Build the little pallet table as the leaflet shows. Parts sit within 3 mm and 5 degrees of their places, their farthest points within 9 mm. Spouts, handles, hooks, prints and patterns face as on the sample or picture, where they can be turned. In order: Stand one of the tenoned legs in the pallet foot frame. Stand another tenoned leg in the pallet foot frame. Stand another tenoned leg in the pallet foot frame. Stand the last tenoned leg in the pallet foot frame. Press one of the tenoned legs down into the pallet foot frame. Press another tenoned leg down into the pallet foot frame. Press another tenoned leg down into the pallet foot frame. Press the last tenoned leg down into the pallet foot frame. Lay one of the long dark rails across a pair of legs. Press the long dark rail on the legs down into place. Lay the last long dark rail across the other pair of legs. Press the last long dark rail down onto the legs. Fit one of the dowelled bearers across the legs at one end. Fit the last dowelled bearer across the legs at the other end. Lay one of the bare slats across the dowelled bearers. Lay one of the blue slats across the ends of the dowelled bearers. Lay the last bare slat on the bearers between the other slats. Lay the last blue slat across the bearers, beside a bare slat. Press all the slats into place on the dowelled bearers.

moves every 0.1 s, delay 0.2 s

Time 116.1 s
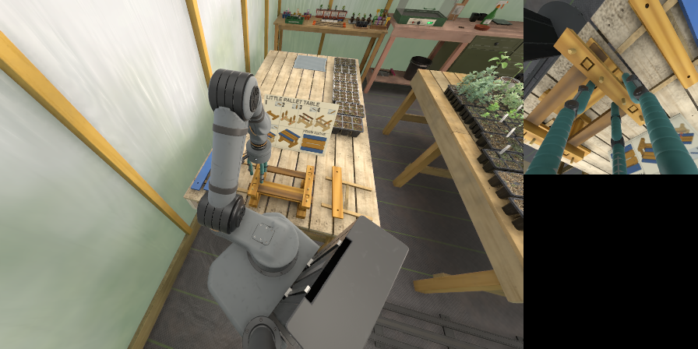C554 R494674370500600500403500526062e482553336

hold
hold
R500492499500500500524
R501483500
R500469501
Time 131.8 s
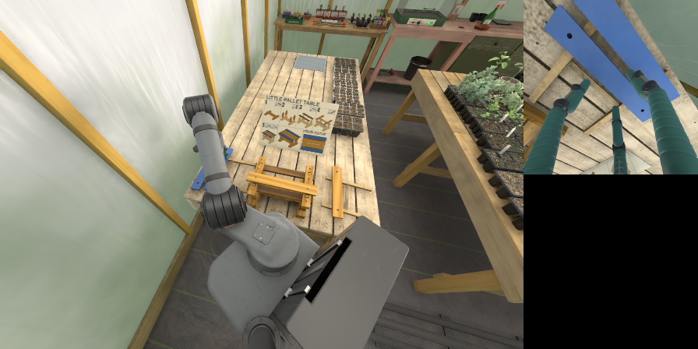C554 R438695405499600500404499528082e452583362

R501514499e498510504
R500513500500500500500
R500510500501500500479
R500506500
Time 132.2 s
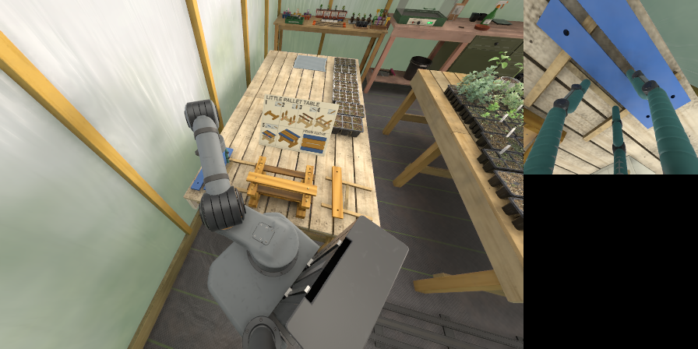C554 R439702405500600499404500528082e451587363

R498503500500500500500
hold
R499501501
hold
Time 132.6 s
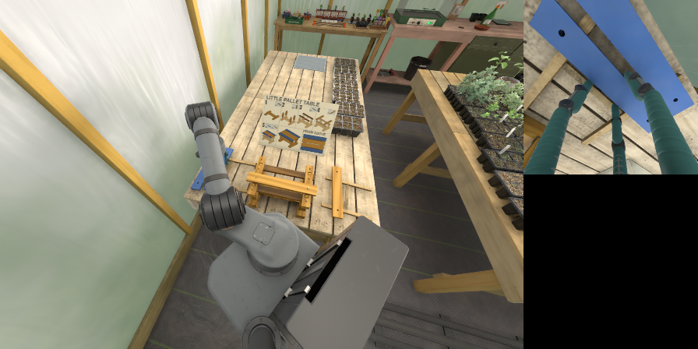C554 R439703405500600500404500528072e451588364

hold
hold
R499494501
R500484500
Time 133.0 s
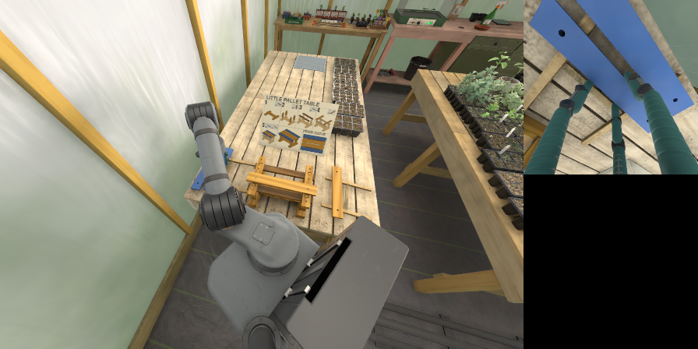C554 R439703405500600500404500528071e451588364

R502469499500505500500
R506457498500510500500
R512453497499515500500
R518455495499518500500
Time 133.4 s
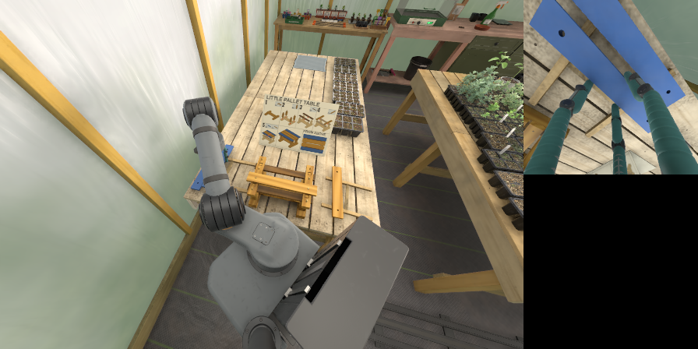C554 R440691405500600501406500535070e452580360

R526459494499519500500
R531464491499519500500
R537469490499519500500
R540473490499519499500
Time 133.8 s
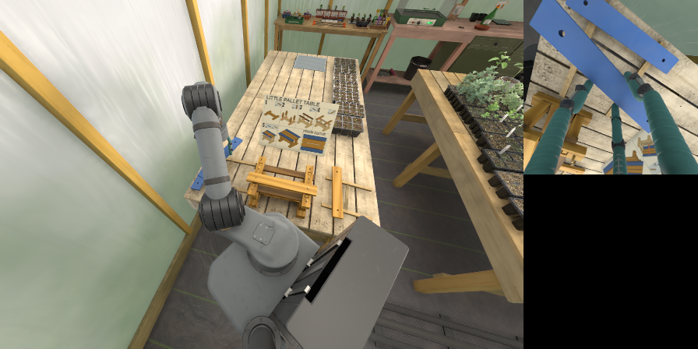C554 R450673402499600500419499559070e460567353

R544478489499519499500
R546482488500519499500
R548486487500519500500
R549488487499519499500
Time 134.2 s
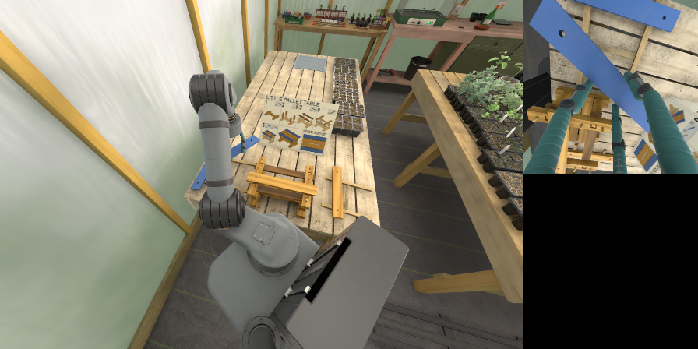C554 R468663397499600500439499579070e469558346

R550491488499519499500
R550494488499519499500
R549496487499519500500
R549498487500518500500
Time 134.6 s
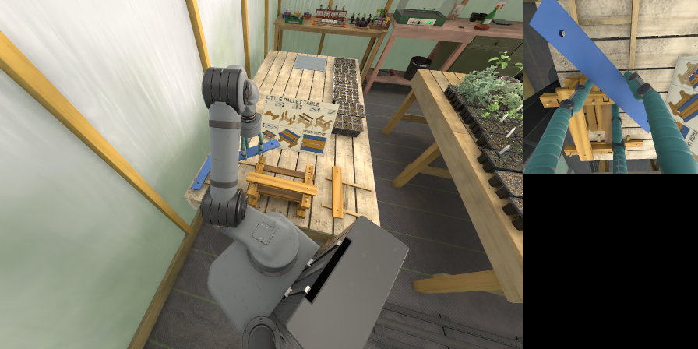C554 R489659391500600500464500593070e480554342

R548500488500518499500
R546501488499519499500
R543503489499519499500
R540505490500518499500
